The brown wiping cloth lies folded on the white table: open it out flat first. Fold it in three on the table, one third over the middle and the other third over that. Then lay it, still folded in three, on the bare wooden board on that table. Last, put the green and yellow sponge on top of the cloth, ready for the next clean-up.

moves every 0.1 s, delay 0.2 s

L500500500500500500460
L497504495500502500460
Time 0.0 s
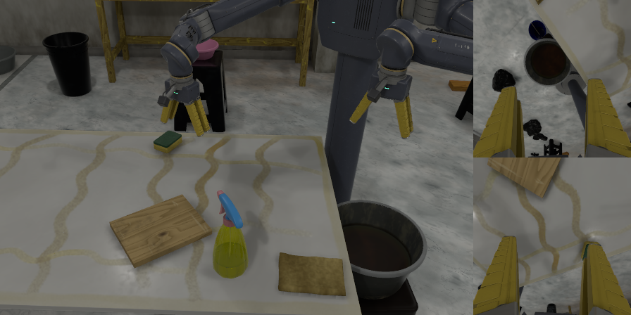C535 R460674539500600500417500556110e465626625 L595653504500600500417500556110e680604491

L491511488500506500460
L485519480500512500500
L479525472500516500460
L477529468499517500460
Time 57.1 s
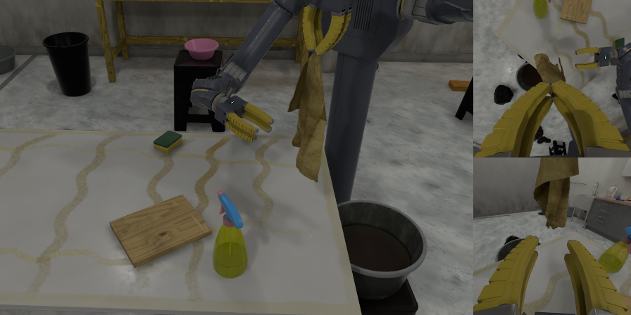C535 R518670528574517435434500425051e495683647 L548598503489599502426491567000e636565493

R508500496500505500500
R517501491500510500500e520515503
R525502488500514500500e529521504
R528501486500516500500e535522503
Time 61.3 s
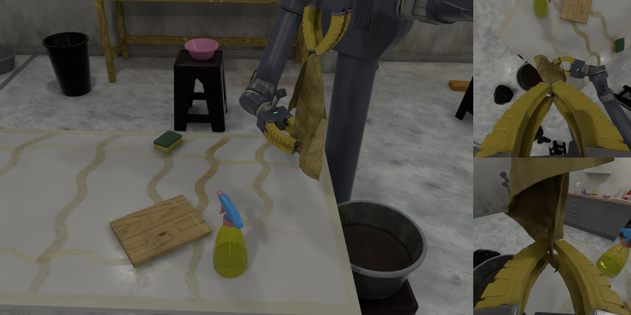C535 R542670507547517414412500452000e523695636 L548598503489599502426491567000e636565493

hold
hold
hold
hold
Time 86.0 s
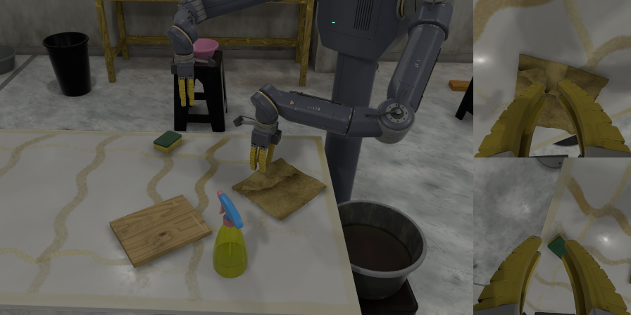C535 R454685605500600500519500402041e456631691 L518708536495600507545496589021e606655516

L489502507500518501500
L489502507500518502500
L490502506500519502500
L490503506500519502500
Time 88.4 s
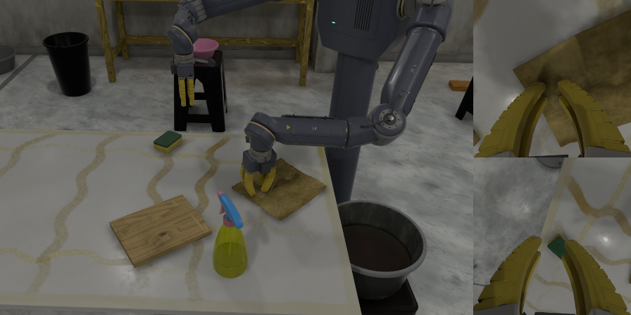C535 R454685605500600500519500402041e456632691 L516722523495599511591500540021e604661522

L509476481
L509464481
L507464484
L505474489
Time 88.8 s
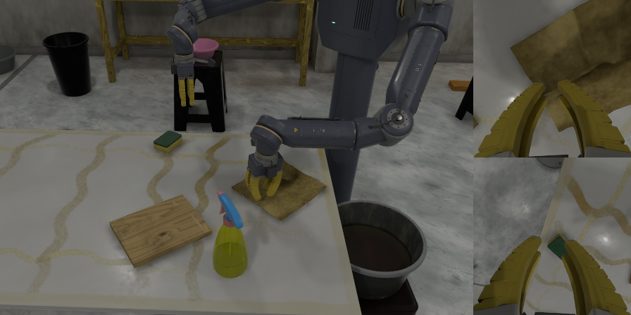C535 R454685605500600500519500402041e456632691 L519717514495599511591500540021e608658517

L502486495
hold
hold
hold
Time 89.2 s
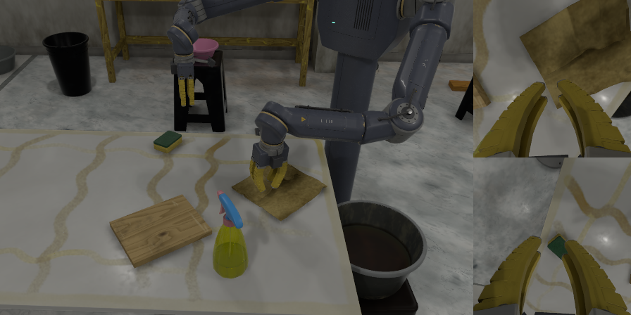C535 R454685605500600500519500402041e456632691 L522706509495599511591500540021e610652511

R509502492500499500500 L506497497
R518503483500497500500 L512493493500498500500
R528505472500495500500 L520489488499496500500
R534505466500494500500 L525486486499496499500
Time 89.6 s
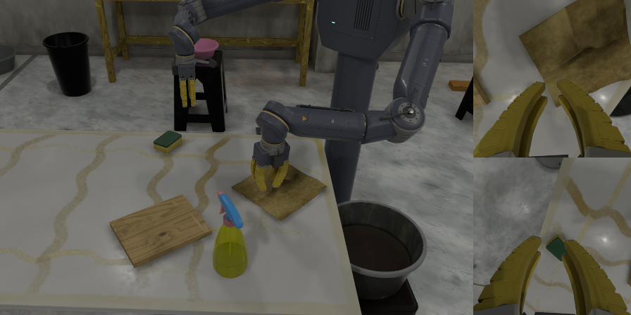C535 R457686603500600500520500402041e456632690 L523705508495599511591500541021e611651511

R539506463500494500500 L530483484499495499500
R539506463500493500500 L531482483499495499500
R539506463500493500500e508515456 L531482482499495499500
R539506463500493500500 L531483482500494499500
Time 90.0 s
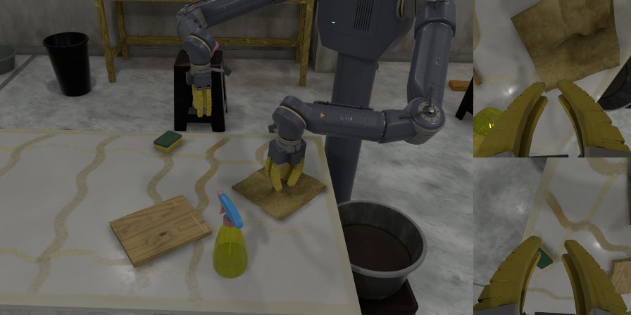C535 R471688589500600500528500404041e456636676 L534699502495600509588500547021e621648505

R539506463500494500500 L532484483500494498500
R538506463500494500500 L533484484499495498500e529489490
R538507462500493500500 L533485484499495499500
R539507463499493500500e519512456 L534487483499494499500
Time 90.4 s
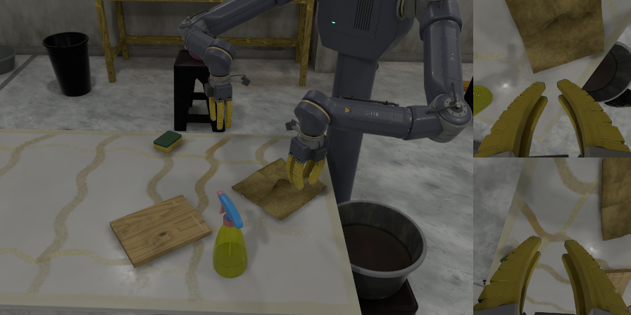C535 R488691573500600500537500407041e460641656 L548691495496600507584499554021e634642499

R539507463499493500500e522512457 L534488484500494499500
R538508463500494499500e524512458 L535490485500495499500
R538508462500494500500e526510458 L536491485499495499500
R539510463499493500500e529511460 L537492485499494498500
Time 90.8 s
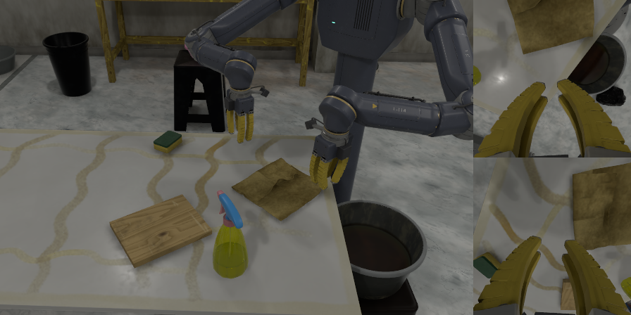C535 R504694557500600500547500412041e467646637 L562686488497600505579499561021e647638496

R538512464499493500500e531512462 L537493487499494498500
R538513464499493500500e534512463 L537494487499495499500
R538514464499493500500e536511465 L537495487499495499500
R537515464499494500500e539511466 L537494486499494499500
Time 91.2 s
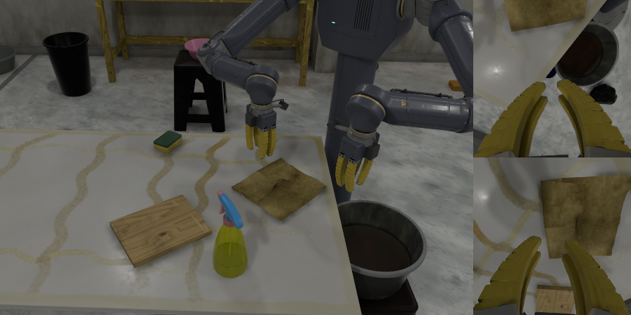C535 R520699541500600501555500416041e479650619 L577682482498600503574499567021e661634494

R536516464499494500500e541511468 L537495486499494499500
R536516464499493500500e543509470 L537495487499495499500
R536517465499493500500e544507471 L536495488499495499500
R534516466499494500500e544504473 L532495488499495499500
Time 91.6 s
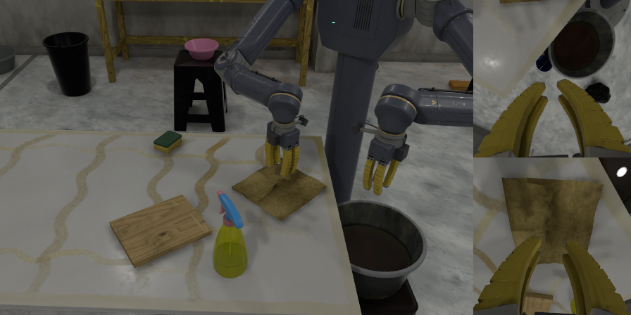C535 R535705526500600501563500422041e496654604 L593680476499600501568500573021e675630495

R527513473499495500500 L524496491
R519509481499497500500 L516498495500498499500
R509505491 L507499498
R503502497 L502500499
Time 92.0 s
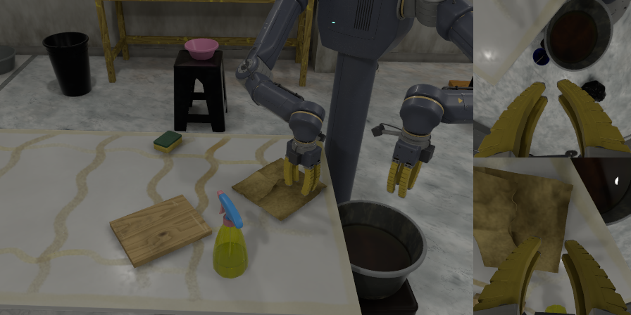C535 R548711513500600501569501428041e513656592 L605678472500600500564500577021e687626497

hold
hold
R499508500 L500500500
R499517500
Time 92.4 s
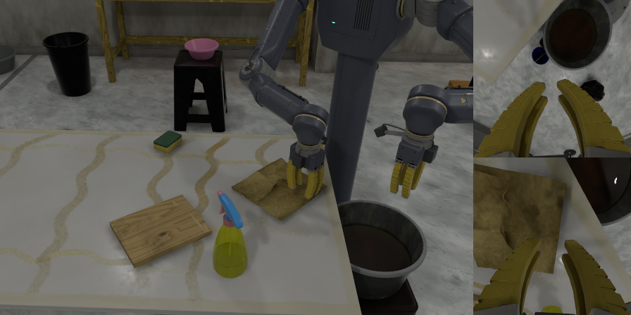C535 R550712511500600500569500428041e517656590 L606678471501600500564500577021e688626498

R500521500
R500519500
R500517501
R500515500
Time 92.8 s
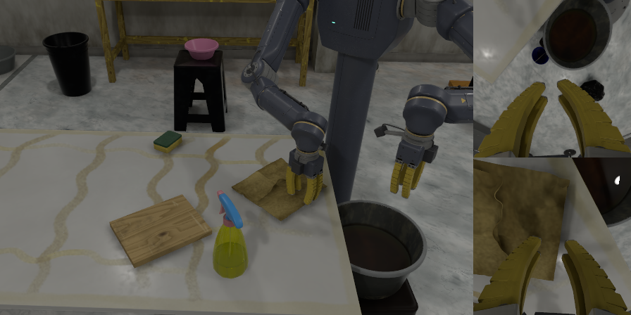C535 R550718511500600500569500428041e518658591 L606678471501600500564500577021e688626498

R500509500
hold
R500501500
hold
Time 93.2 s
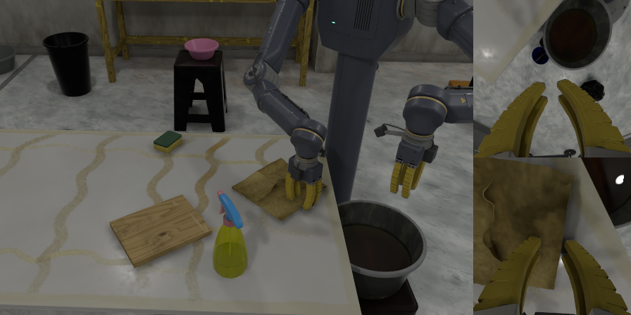C535 R550723511500600500569500428041e520660592 L606678471501600500564500577021e688626498

R500501500499500500460
R500503500
R500504500
hold
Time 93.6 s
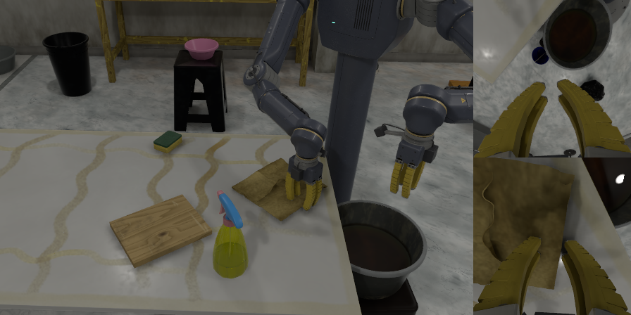C535 R550723511500600500569500428041e520660592 L606678471501600500564500577021e688626498

hold
hold
R500502500
hold
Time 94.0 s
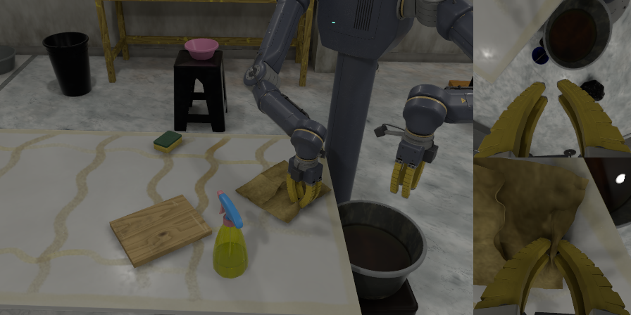C535 R550724511500600500569500428002e520661592 L606678471501600500564500577021e688626498

R500502500
R500503500
hold
R500503501
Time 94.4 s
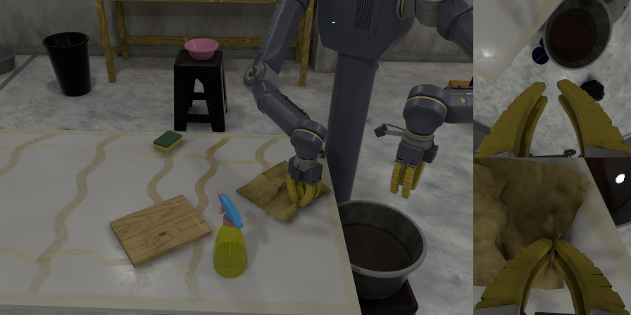C535 R550724511500600500569500428001e520661592 L606678471501600500564500577021e688626498

hold
hold
R499495502497500497500
R496486504494500493500
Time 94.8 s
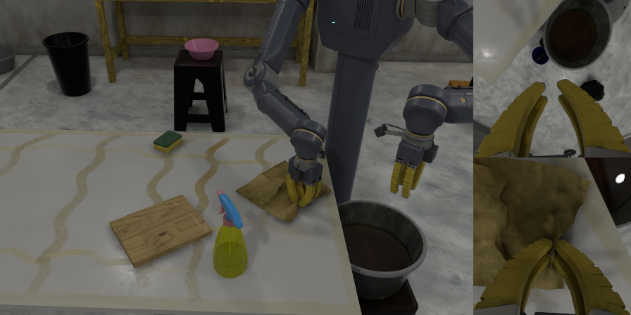C535 R550724511500600499569500428001e520661592 L606678471501600500564500577021e688626498

R492477507490500490500
R490474510488500488500
R487476513488500487500
R485479515488500487500
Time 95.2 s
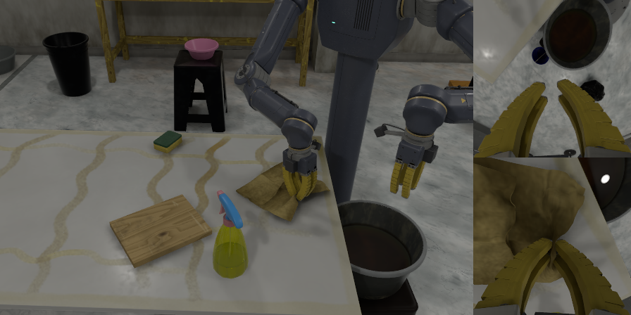C535 R548718513510599489569485429001e512663598 L606678471500600500564500577021e688626498

R484483516488499487500
R482486518488499488500
R480491519488500488500e483520547
R480495520488500487500
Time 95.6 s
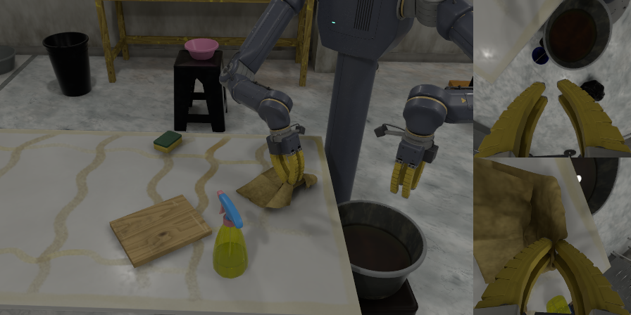C535 R541709520528592471564460434001e499669615 L606678471500600500564500577021e688626498

R481499520488500487500
R481503520487500487500
R482508519487500487500
R483512517488500487500
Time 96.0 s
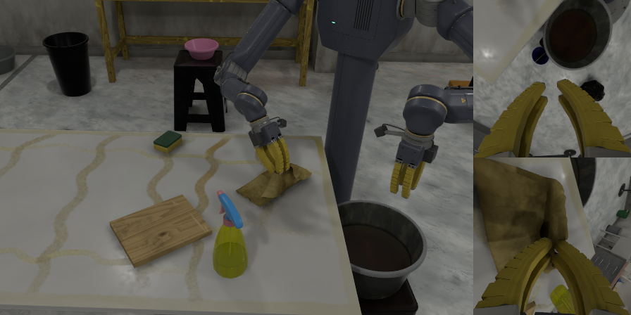C535 R533707528543579456555439443001e493676635 L606678471500600500564500577021e688626498

R483517515489500489500
R485521514490500490500
R489522512493500494500
R494520507e511510511
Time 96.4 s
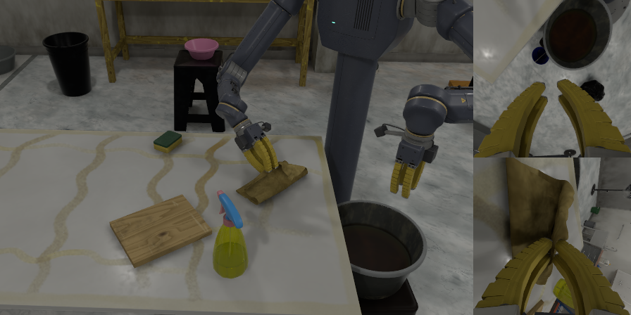C535 R526713535555562444543422456001e494684653 L606678471500600500564500577021e688626498

R498512503
R499504501
hold
hold
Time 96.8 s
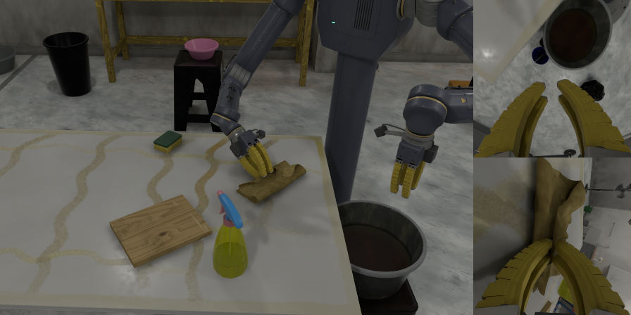C535 R524719538557557441540418459001e498688659 L606678471501600500564500577021e688626498

hold
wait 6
R502501498
R503501496
R504501495
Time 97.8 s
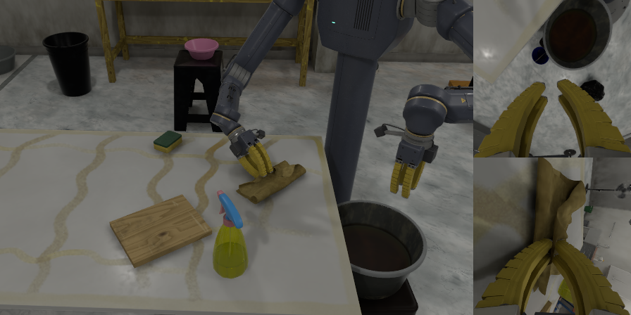C535 R523719538557558441540418459001e498688659 L606678471501600500564500577021e688626498

R504501496
hold
hold
hold
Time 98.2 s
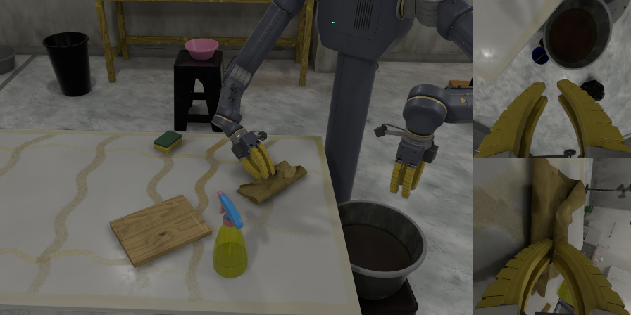C535 R525720537557558441541418459001e499688657 L606678471501600500564499577021e688626498

hold
R499500501500500499530
R498500502
R498500502
R498499502
R496499504
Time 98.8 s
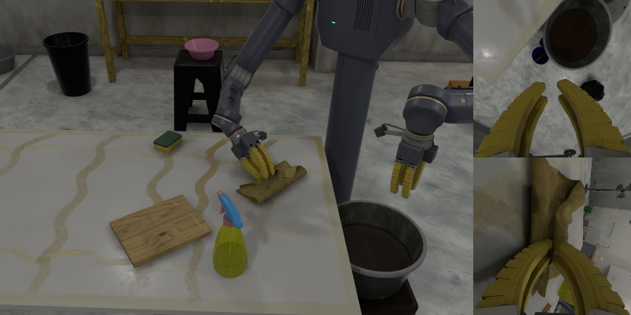C535 R525720537558557441540418459001e499688657 L606678471501600500564500577021e688626498

R494500506501500501500
R494503507504500504500
R494503507507500506500
R493501508510500510500
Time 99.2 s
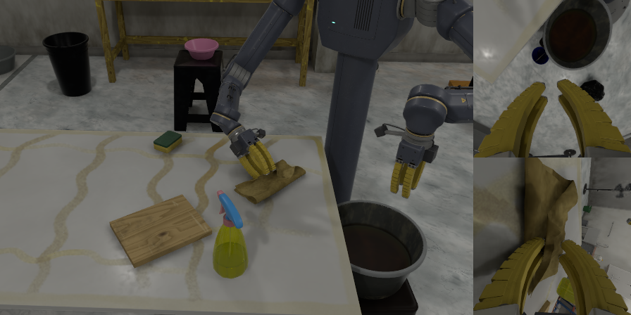C535 R523718538557557441540418459029e498688659 L607678471501600500564500577021e688626498

R491499510512500512500
R490496510513500513500
R490494510514500513500
R490491510514500513500
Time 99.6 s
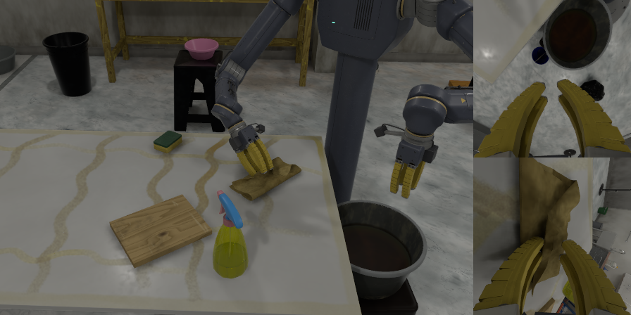C535 R521718541551569448548427451031e492683657 L606678471501600500564499577021e688626498

R489489511514499513500e482478481
R489487511514499514500
R490486510514500514500
R490486510514500513500
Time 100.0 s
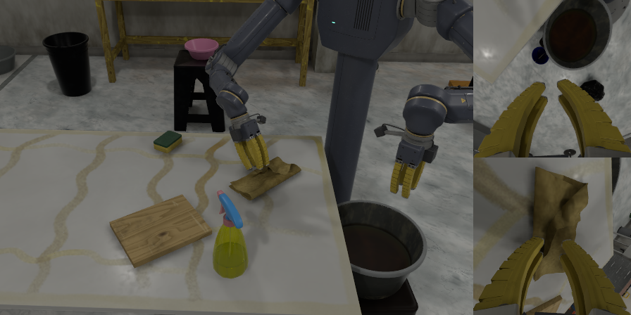C535 R516714546534587465561451437031e483674651 L606678471501600500564499577021e688626498

R490486510514500513500
R490485510514499513500
R490486510513499512500
R492489508511500510500
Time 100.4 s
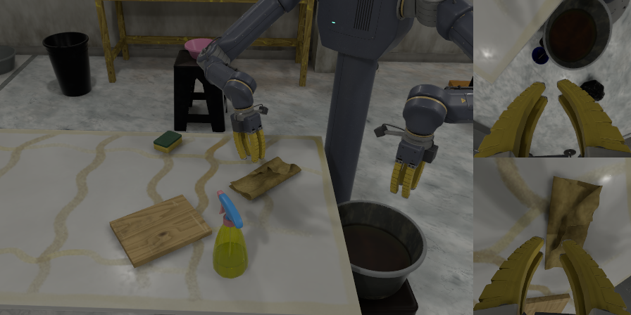C535 R512709550516597483568477430031e476663642 L606678471501600500564499577021e688626498

R495492505508500507500
R498495502505500503500
R499498501
hold
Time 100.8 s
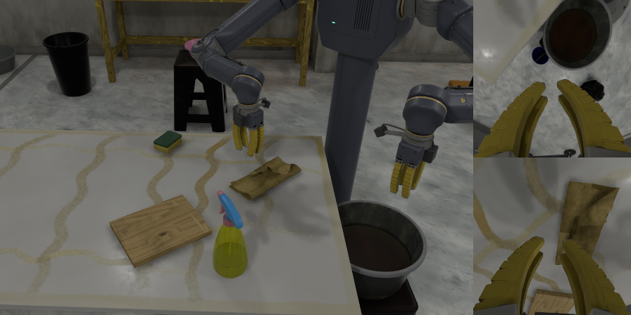C535 R509704554501600498570498428031e473652633 L606678471501600500564499577021e688626498

hold
R505501497499496500488
R511501493499491501500
R517502488498486501500e512509488
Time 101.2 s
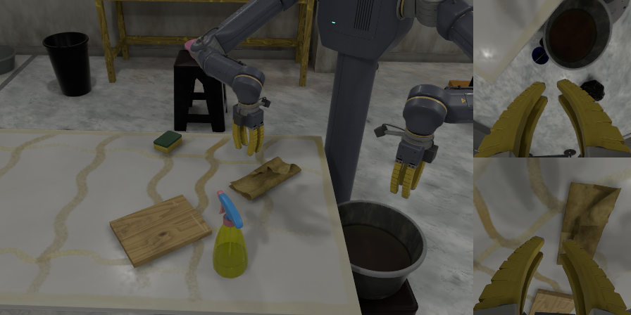C535 R508703554500600500570500428031e472651632 L606678471501600500564500577021e688626498

R520502485498483501500e515511485
R522502485498482501500
R523502484497482501500
R523502484497482500500
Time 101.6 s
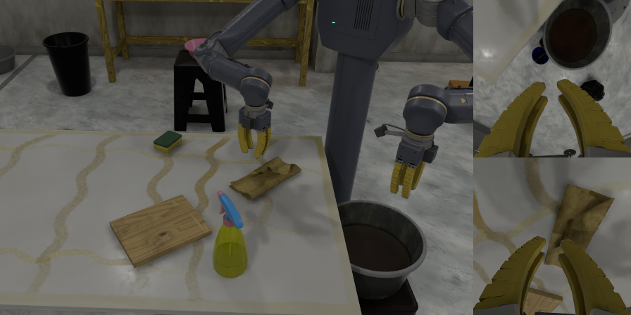C535 R514704549499600498582499442021e477654628 L606678471501600500564499577021e688626498

R522502484498482500500
R522502484497481501500
R523502484497481501500
R522502484497482501500e519510487
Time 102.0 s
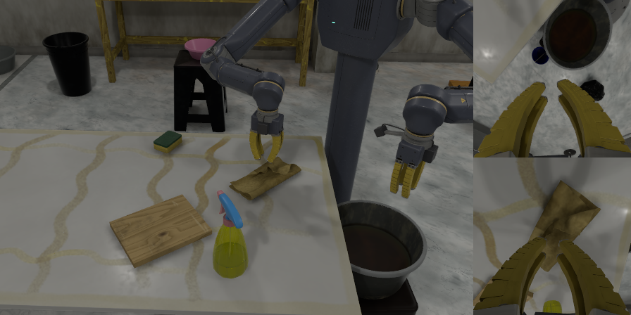C535 R523705544500600495593498463021e483657621 L606678471501600500564499577021e688626498

R522503484498482501500
R522503485498482500500
R520504486497482500500
R516506489497485501500
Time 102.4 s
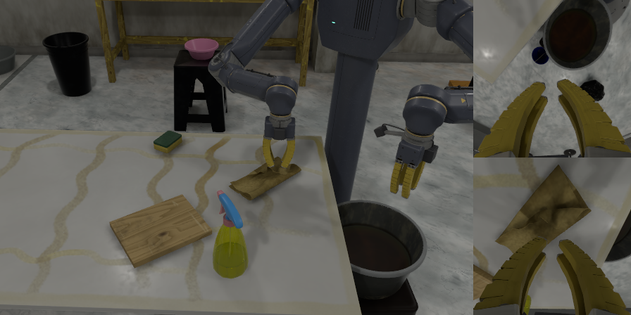C535 R533706536500600491600499493021e491660615 L606678471501600500564499577021e688626498

R513510493498489501500
R508516497499494500500
R504520499
R501522501
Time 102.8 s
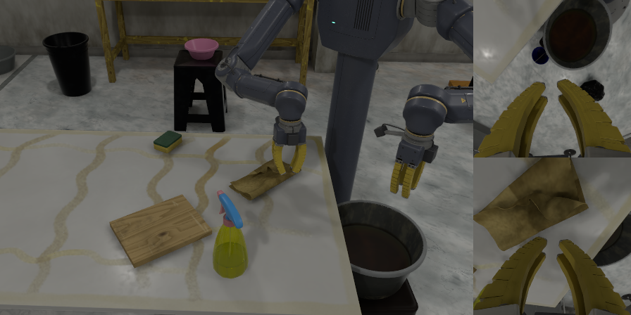C535 R540709531502599488599500515021e496663611 L606678471501600500564499577021e688626498

R500522504e507515510
R498516510
R497509515
R496503517
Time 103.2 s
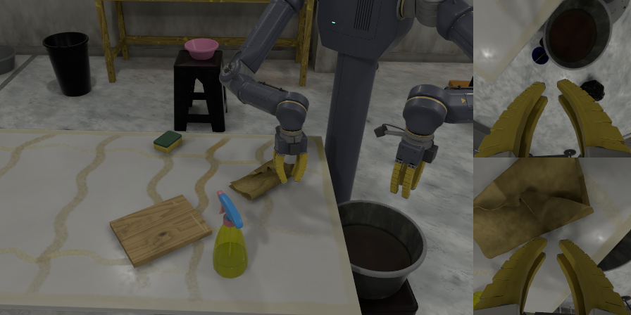C535 R542718531502599488599500517021e500668614 L606678471501600500564500577021e688626498

R498502518
R497501519
R497501519
R496501520
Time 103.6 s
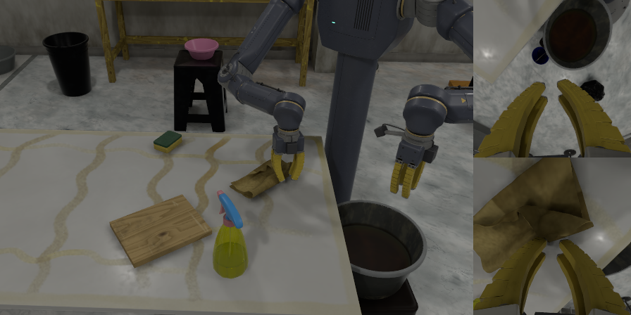C535 R540720538502599488599500517021e497671620 L606678471501600500564500577021e688626498

R496501522
R496502523
R496502523e492505519
R496502522
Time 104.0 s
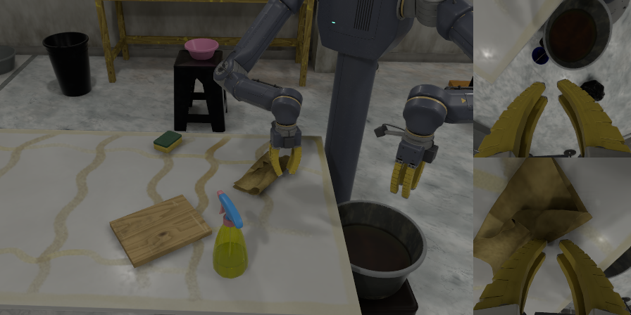C535 R539720547502599488599500517021e493672627 L606678471501600500564500577021e688626498

R495501522
R496499522
R496494521
R497479517
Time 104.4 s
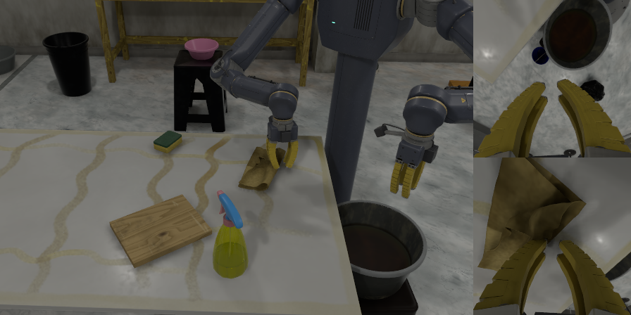C535 R537721556502599488599500517021e489673635 L606678471500600500564500577021e688626498

R498465511
R499465507e484479491
R499472504e489483492
R499485502
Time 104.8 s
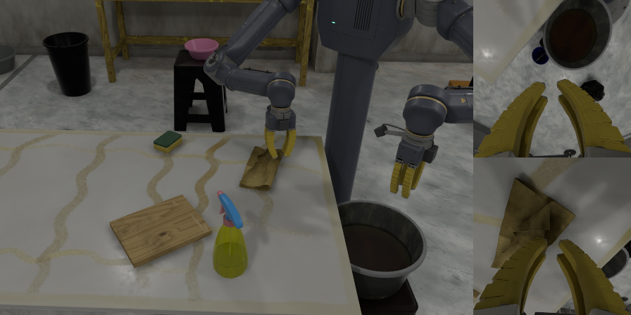C535 R536713564502599487599500517021e483668638 L606678471501600500564500577021e688626498

hold
R500500500
hold
hold
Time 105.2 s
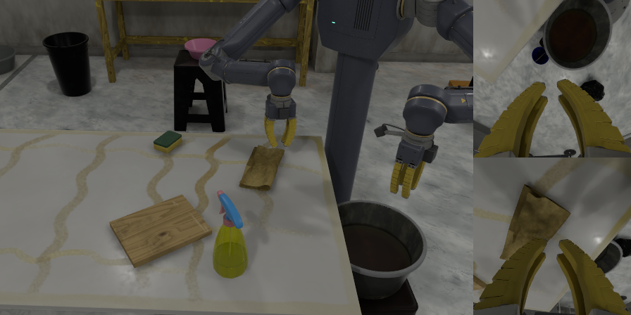C535 R536706565502599488599500517021e480664637 L606678471501600500564499577021e688626498

R496502493499503500519
R490504485498506500500
R484506476498510500500
R480507470497513500500
R477508466496515500500e510507493
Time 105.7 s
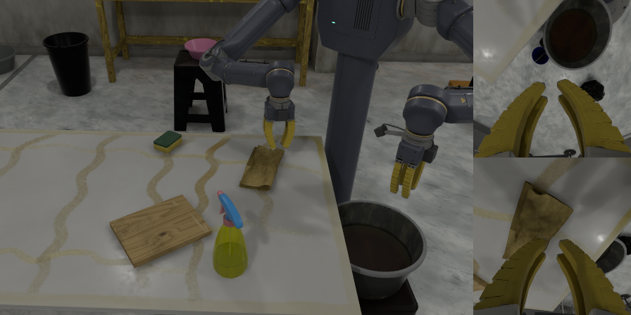C535 R534706562502599487599500512021e480664636 L606678471501600500564500577021e688626498

R476509466496515501500e511508493
R476509466496515501500e511506491
R479508468495514501500
R483506475496511501500
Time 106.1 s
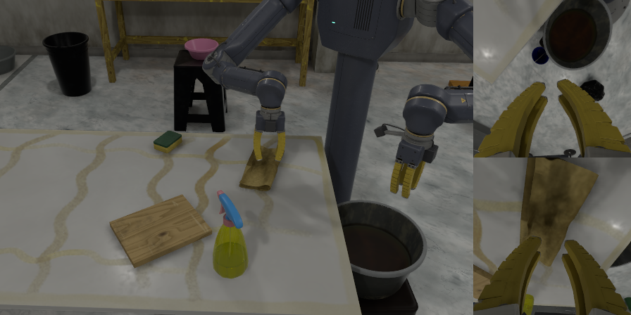C535 R524710549498599483600500492041e484666633 L606678471501600500564500577021e688626498

R489504483497508500500
R494502491
hold
R500500500
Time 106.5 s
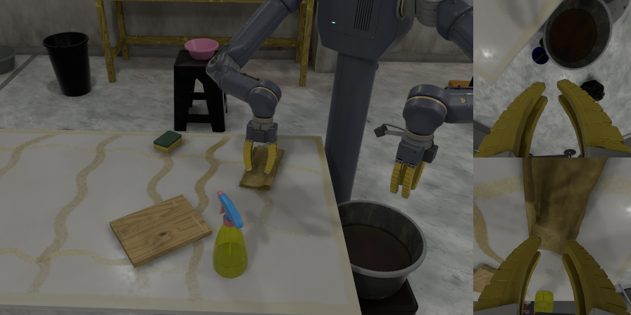C535 R517712538495598479597500476041e487667629 L606678471501600500564500577021e688626498

hold
R500501500
R500506500
R500511500
R500515500
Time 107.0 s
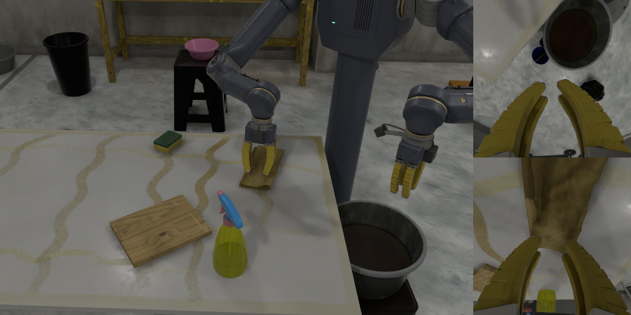C535 R516713537495597478597500475041e487667629 L606678471501600500564500577021e688626498

R500516500
R500515500
R501512500
R500507500
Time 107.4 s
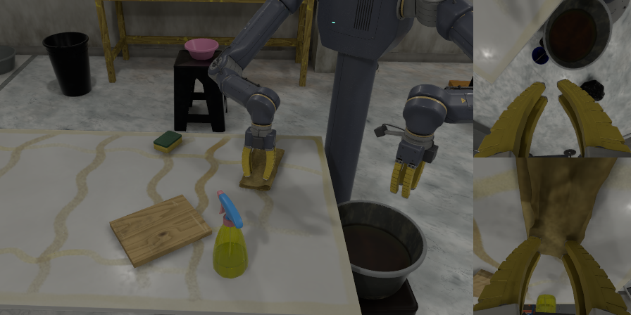C535 R516719537495598478597500475041e489670630 L606678471501600500564500577021e688626498

hold
hold
hold
R500502500500500500490
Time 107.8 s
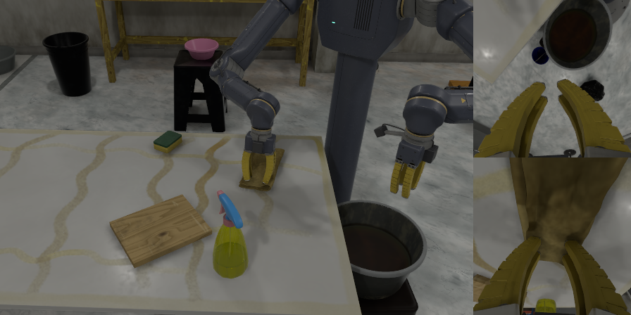C535 R516722537495597478597500475041e490671630 L606678471501600500564500577021e688626498

R500503500500501500490
R501503500500500500490
R501502500500500500490
R500502501500500500490
R500502500500500500490
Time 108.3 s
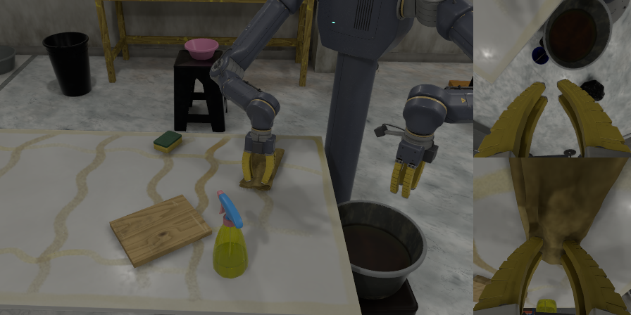C535 R516722537495597478597500475032e490671630 L606678471501600500564500577021e688626498

R500503500500500500490
R500503500500500500490
R500503501500500500490
R500504500500500500492
